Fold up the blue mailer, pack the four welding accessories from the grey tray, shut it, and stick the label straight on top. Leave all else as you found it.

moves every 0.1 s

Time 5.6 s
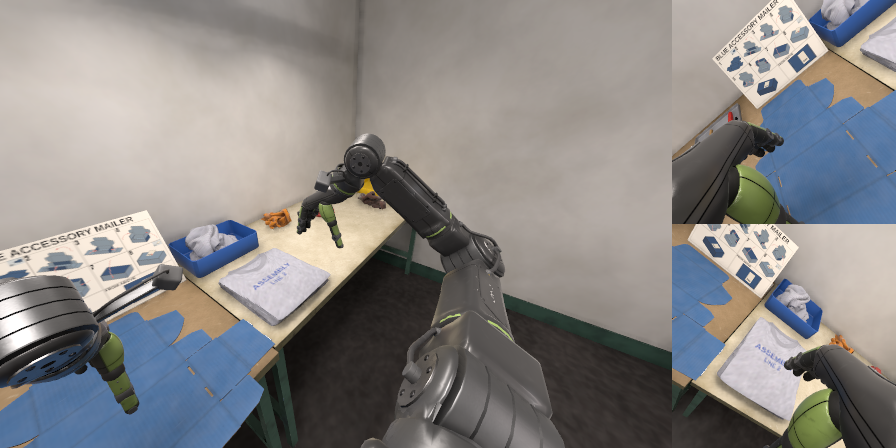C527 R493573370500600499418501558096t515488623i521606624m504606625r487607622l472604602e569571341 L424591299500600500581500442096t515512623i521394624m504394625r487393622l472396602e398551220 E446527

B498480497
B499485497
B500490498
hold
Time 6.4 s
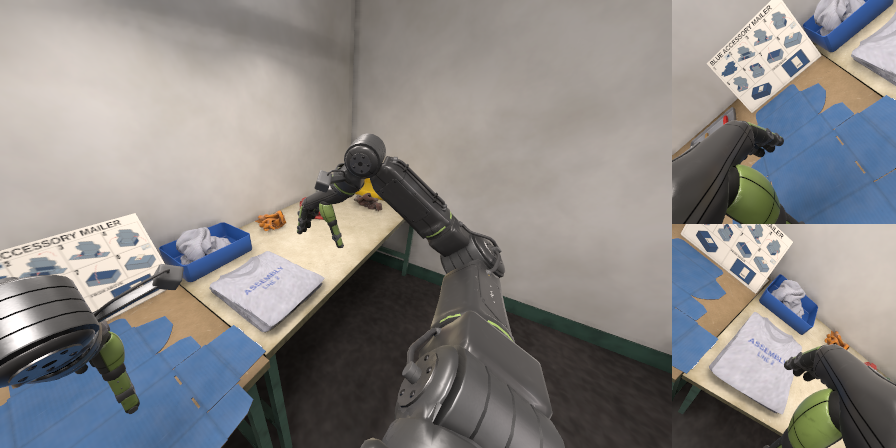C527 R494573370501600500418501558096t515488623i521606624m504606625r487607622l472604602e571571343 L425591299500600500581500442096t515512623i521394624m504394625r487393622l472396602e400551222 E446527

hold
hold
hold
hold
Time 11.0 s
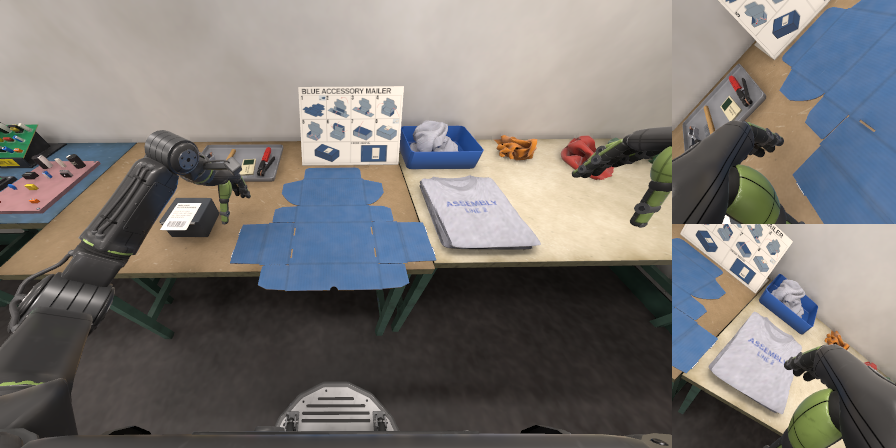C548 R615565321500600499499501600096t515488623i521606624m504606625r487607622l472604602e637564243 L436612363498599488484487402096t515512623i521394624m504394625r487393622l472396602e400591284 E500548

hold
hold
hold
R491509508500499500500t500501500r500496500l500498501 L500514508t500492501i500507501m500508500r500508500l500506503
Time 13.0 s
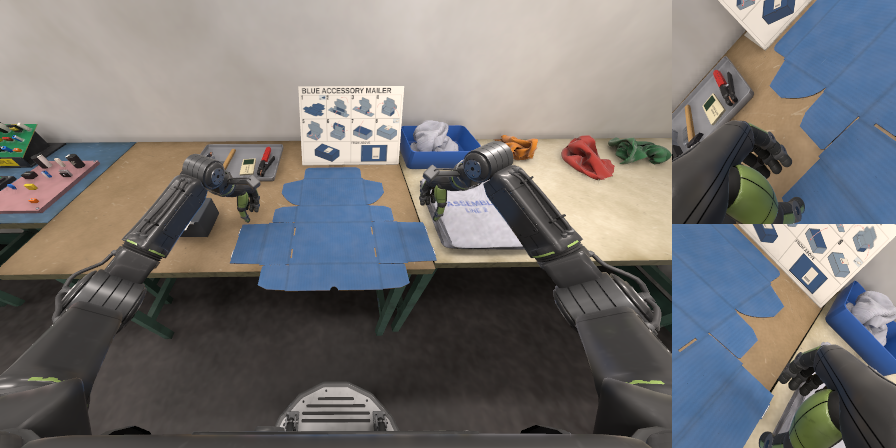C548 R569621369502599489484512598055t515512625i521582625m504582625r488582622l472581609e608592285 L438630374498599488484487402035t515479624i521428625m504428625r488427622l473425609e408596287 E500548

R474532528500497499500t500506500i500497500m500499500r500495500l500498500
R479526522t500501500i500497500m500497500r500497500l500497500
R489512510500499500500t500503500i500496500m500496500r500497500l500495500
Rt500509498i500493499m500495499
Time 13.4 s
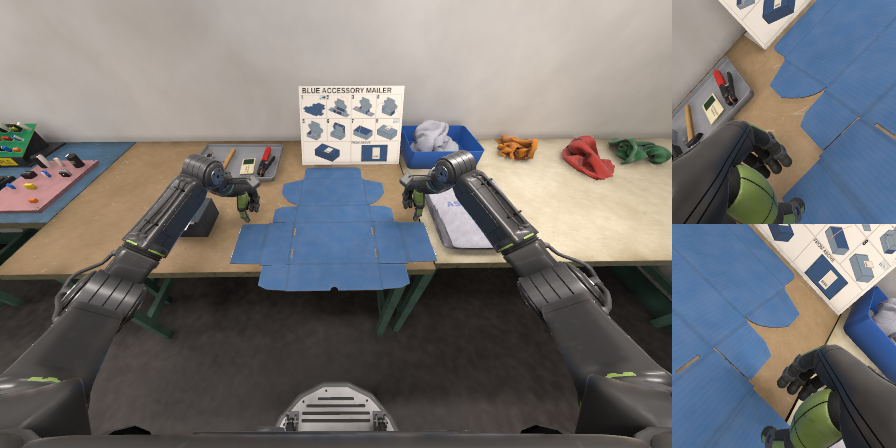C548 R562630376503599487481513597042t515518625i521575626m504575625r488575622l472576609e598594291 L438630374498599488484487402036t515479624i521428625m504428625r488427622l473425609e408596287 E500548

Rt500503500i500496500m500497500
Rt500507499i500496500m500497500
Rt501514497i500492498m500495499
Rt500499500i500501500m500499500
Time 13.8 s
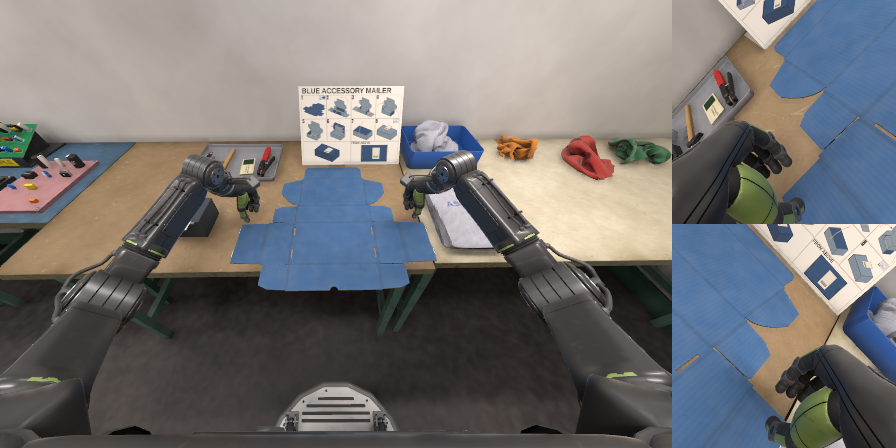C548 R562630376503599488481512597023t516530623i521567624m504570625r488573622l472575609e598594291 L438630374498599488484487402036t515479624i521428625m504428625r488427622l473425609e408596287 E500548

L501499500
R501498499
hold
hold
hold
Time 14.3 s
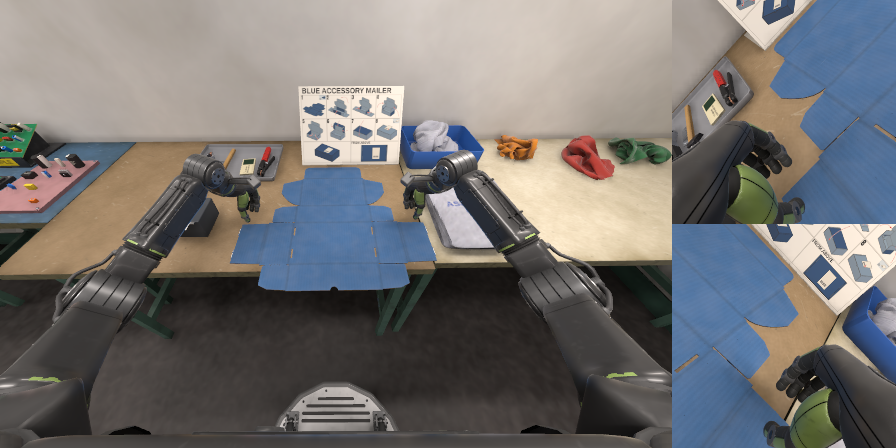C548 R562630376503599488481512597035t515522624i521572625m504572625r488573622l472575609e598594291 L439630374498599488484487402036t515479624i521428625m504428625r488427622l473425609e408596287 E500548

R502514504 L501514504i500499500m500499500
R503528509 L503528509
R503530507 L504530507
R502522504 L502522504
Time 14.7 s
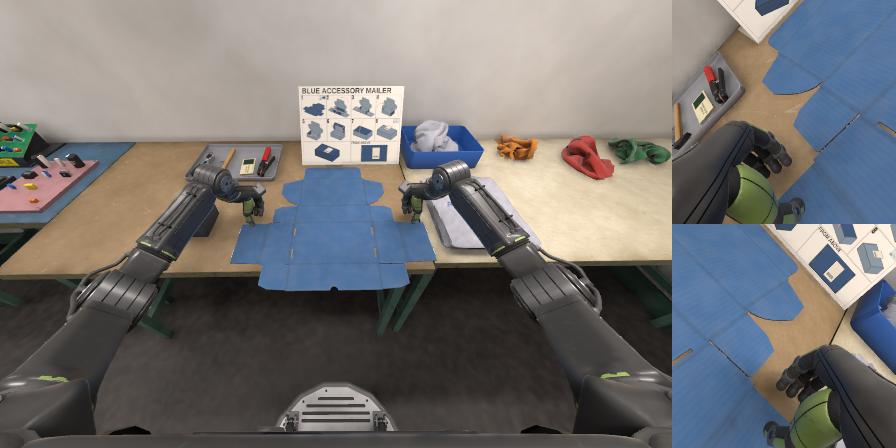C548 R563639379503599487481513597036t515522624i521572625m504572625r488573622l472575609e595596291 L439639377498599487484487402037t515479624i521427625m504427625r488427622l473425609e412598288 E500548

R501517500 L501517500
R500514498 L500514498
R500508498 L500508498
hold
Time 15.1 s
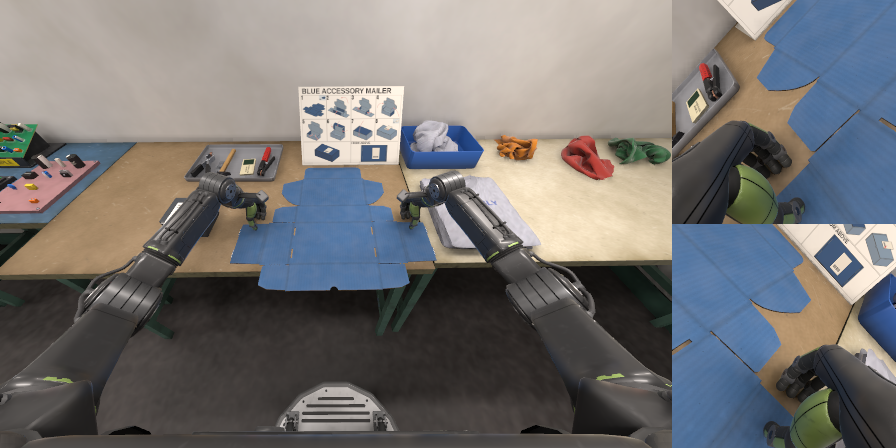C548 R563645379502599488481512597036t515522624i521572625m504572625r488573622l472575609e594598291 L440644379499599489484489402036t515479624i521428625m504428625r488427622l473425609e413600288 E500548

hold
R500500500 L500504497
R500499498 L500501495i500498501
R501499489500501500500 L501501489i500498501
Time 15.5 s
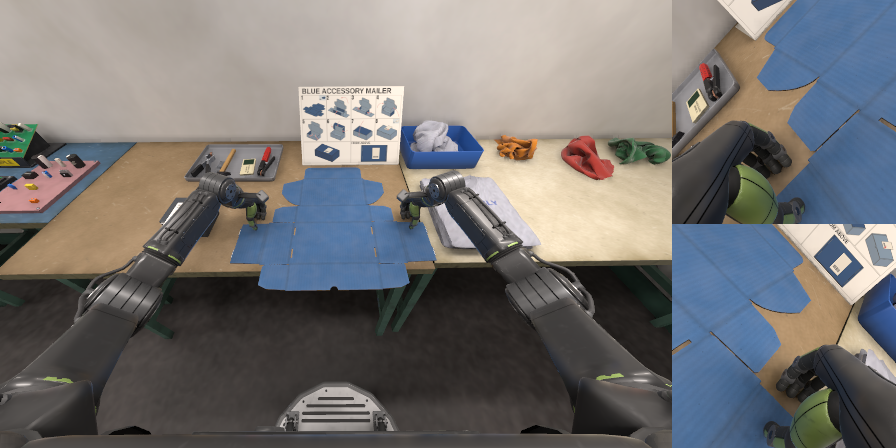C548 R564645379502599488481512597035t515522624i521572625m504572625r488573622l472575609e594598290 L440644378499599489484489402036t515479624i521428625m504427625r488427622l473425609e413600288 E500548

R502499478i500501500 L502501481499501501500
R504500464499502500500 L504501470499502500500
R504500456499502500500 L504501463499503500500
R504500460499502500500 L503501467i501503500
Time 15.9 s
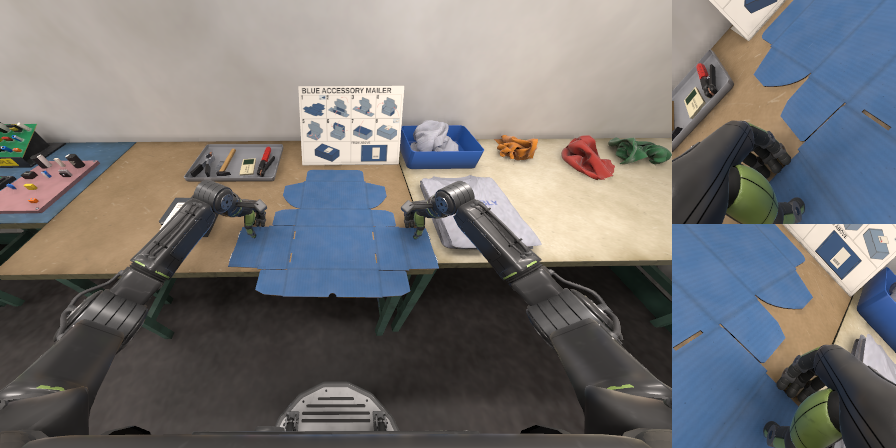C548 R565645366502599489483511598036t515522624i521574625m504572625r488573622l472575609e603602280 L441643368498599490482489402038t515479624i521425626m504427625r488427622l473425609e407603280 E500548

R503500471 L503501476498501500500i501504500
R502501485499501500500i501499500e509498492 L502501488
hold
Ri500498500 L500501498i500502500
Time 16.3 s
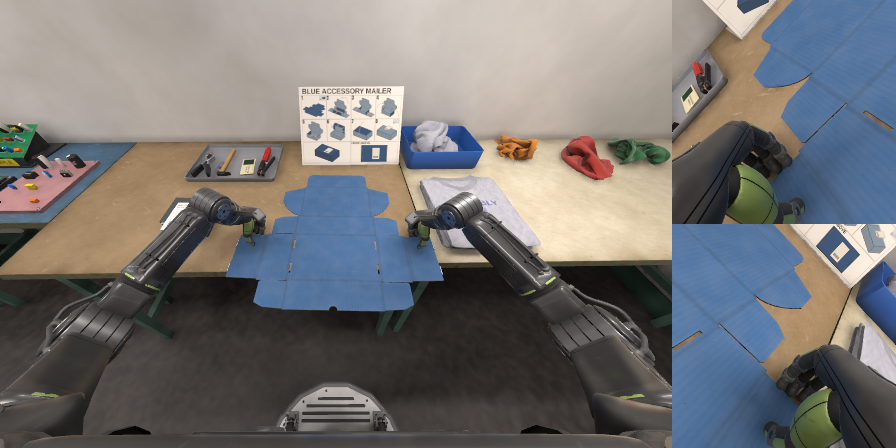C548 R566645359502599489485511598036t515522624i521573625m504573625r488573622l472575609e608602276 L442644362498599489481489402037t515479624i521428626m504427625r488427622l473425609e404604277 E500548

hold
R500497497499499499500t500493500i500506501m500506500r500507500l500507500 L499498498500501500500
R502482492500493497500t500483500i500519500m500516500r500517500l501515500 L497487505506504499500
R501467487501487496500i500521500m500516500r500514500 L495475512512507497500t500501500i500499500m500499500r500499500l500499500
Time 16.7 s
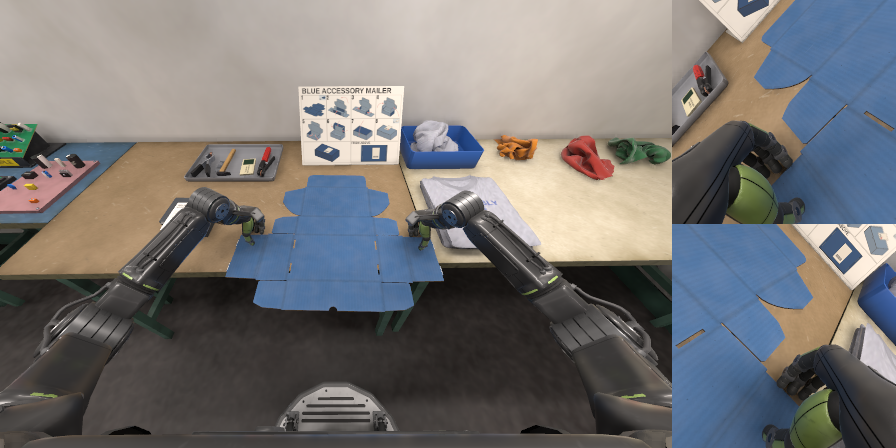C548 R566642358504599489481512597049t515515624i521580626m504579625r488580622l472583610e609601275 L441642363499600492479492403036t515479624i521429626m504427625r488427622l473425609e403603276 E500548

R492469481502484496500i500511499r500510500 L496476514515508495500
R482482475502482496500i500501500l500503499 L499485513516508494500t500502500i500496500m500498500r500498500l500498500
R475492472502482496500i500497500 L501492513516508493500
R473495472503482496500 L502494513516508492500t500503500i500497499m500498500r500497500l500497500
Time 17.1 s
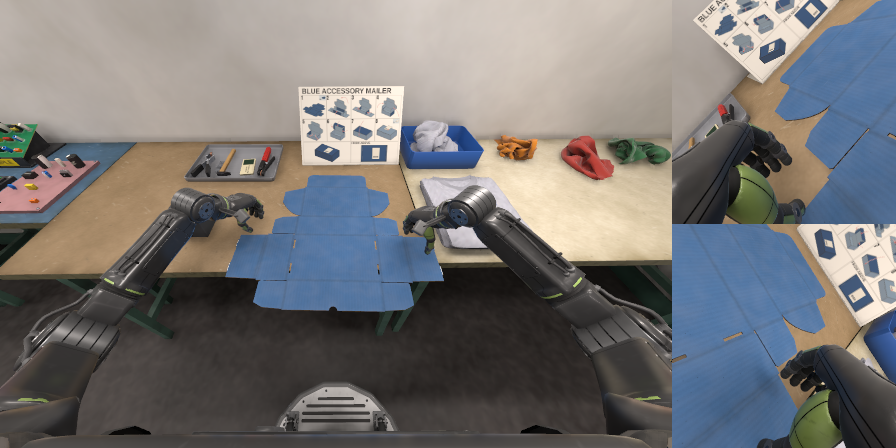C548 R560633349512599494458510590070t515505624i521590626m504589625r488590622l473591609e613598273 L441635370507599515467516407040t515481624i521426626m504425625r488425622l473423609e400604272 E500548

R473496472503482496500 L502495513516508492500r500498500l500498500e496502492
R473496471502482496500 L502496512516508493500t500503500i500498500m500498500r500497500l500497500
R473496471502482495500 L501496512516507493500m500498500
R473496471503482496500 L502496512515507493500t500502500i499498500m500497500r500498500l500498500
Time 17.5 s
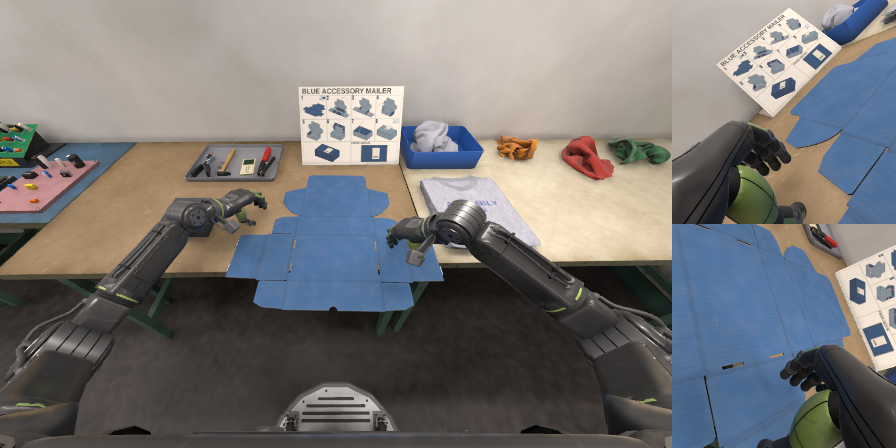C548 R549632337520598503435510576070t515504624i521590625m504589625r488590622l473591608e613599272 L443633377521591535460541418045t515483624i522423625m504423625r488422622l473420609e399605269 E500548

R473496471503482496500 L502496512515508493500m500498500
R473497471502482496500 L502496513516508493500t500502500i500498500m500498500r500498500l500498500
R471499473503482497500 L504502512515507493500l500499500
R468504474503482497500 L507509510513507493500
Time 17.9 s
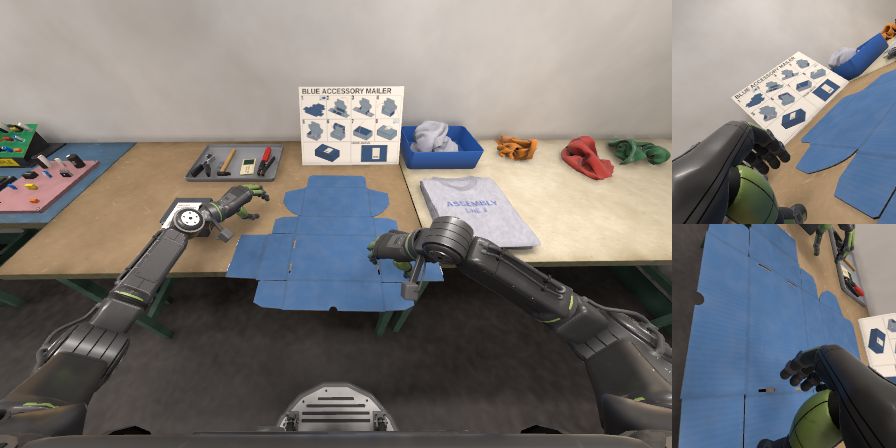C548 R537631325523596514418511556070t515504624i521590625m504589625r488590622l473591608e611601273 L444632384535579551457562434049t515485624i521421625m504421625r487420622l473418609e405609270 E500548

R465509475503482497500 L509517508511508493500
R462511477504482498500 L510519506510507493500
R462512478504482499500 L508512503507504496500
R464512478504483499500
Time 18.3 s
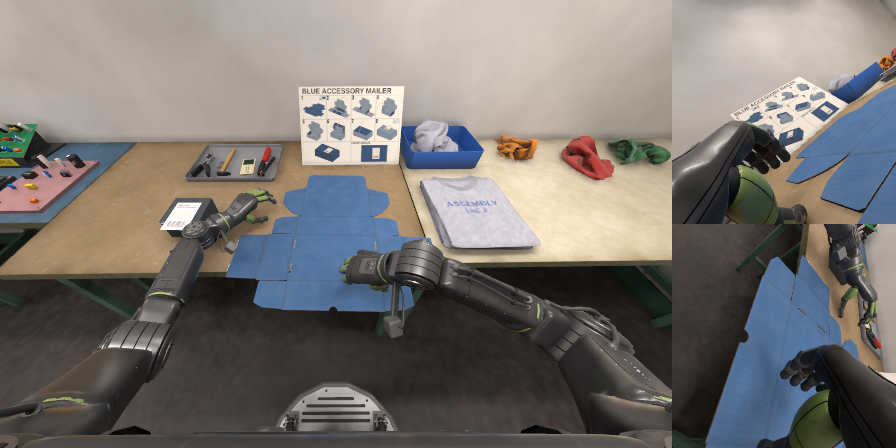C548 R521635315521594525406512533070t515504624i521590625m504589625r488590622l473591608e603606276 L448639387547567557458574448050t515486624i521421625m504420625r487420622l473418609e419615275 E500548

R473513483503487499500
R483515489502491499500 L500499498500500500500
R493517496
R499517499
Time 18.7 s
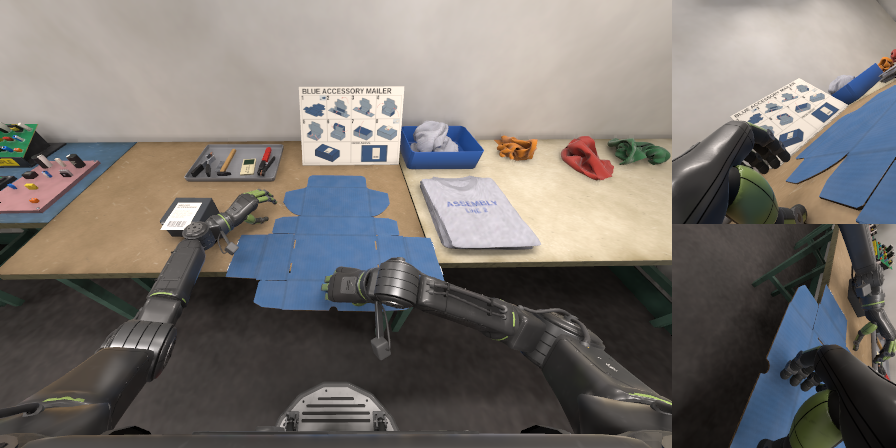C548 R512642311518593531403513519070t515504624i521590625m504589625r488590622l473591608e598610276 L448639387547567558458574448050t515486624i521421625m504420625r487420622l473418609e419615275 E500548

R501517500 L501498500
R501517500 L503498499
R501511500 L512498495
L522499492
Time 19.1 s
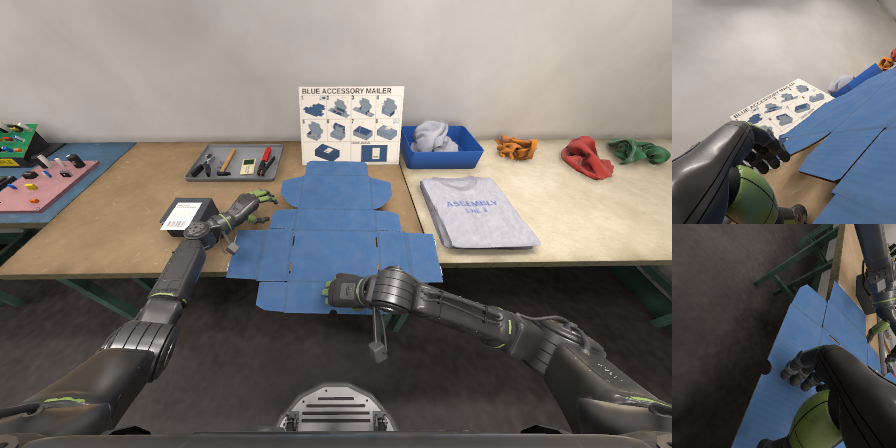C548 R512648311518593531403513519070t515504624i521590625m504589625r488590622l473591608e598612274 L450638386547567558458574448050t515486624i521421625m504420625r487420622l473418609e419616274 E500548

Ri500499500 L528499491
R501496499 L527499491
R500478500 L516499494
R499462504 L506499497
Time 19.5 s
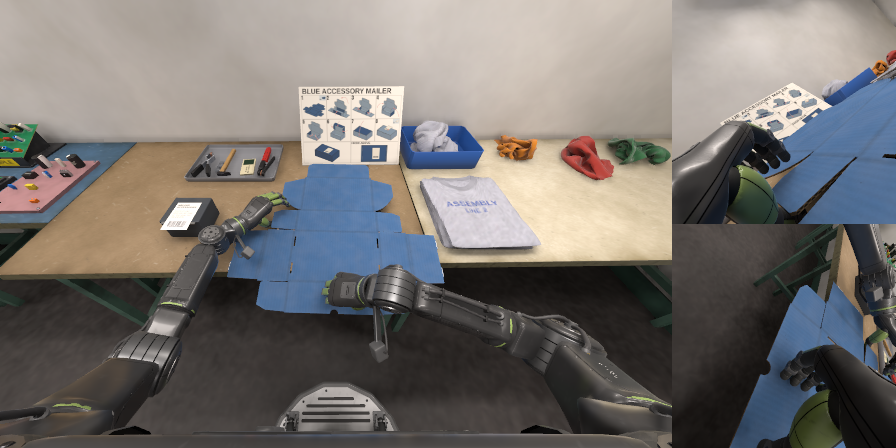C548 R512645311518593531403512519070t515504624i521589625m504589625r488590622l473591608e598611275 L460639383547567558458574448050t515486624i521421625m504420625r487420622l473418609e421619271 E500548

R497465517499498502500
R496478532498497503500
R497489543497496504500
R497494548497495504500
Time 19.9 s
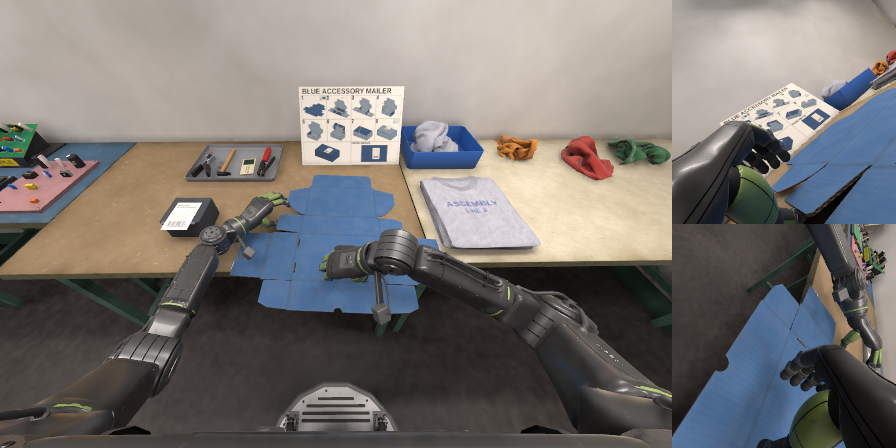C548 R510635324513595529402509515070t515504624i521589625m504590625r488590622l473591608e596605284 L460639383547567558458574448050t515486624i521421625m504420625r487420622l473418609e421619270 E500548

R495499550498495505500
R493503548499495506500
R493507544500496505500 Lt501500501
R494510538501497504500
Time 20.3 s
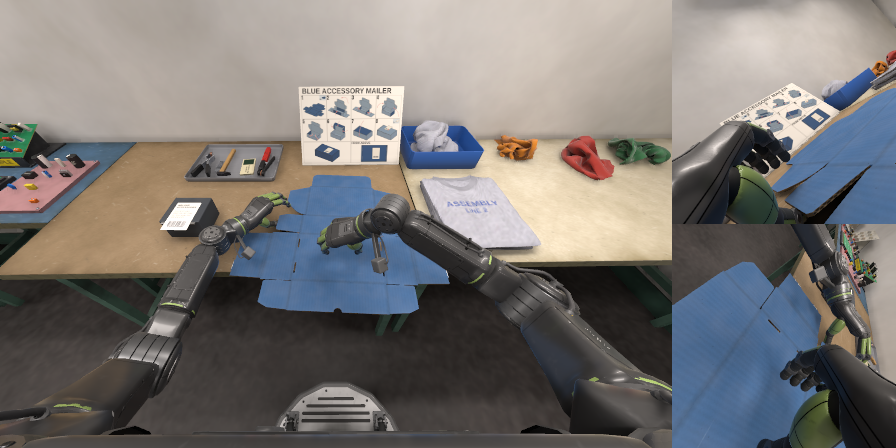C548 R507636344505596527400503508070t515504624i521589625m504590625r488590622l473591608e590601290 L460639383547567558458574448050t515486624i521421625m504420625r487420622l473418609e421619270 E500548

R496514523501498503500
R499518509
R501520501
R501519499500500501500
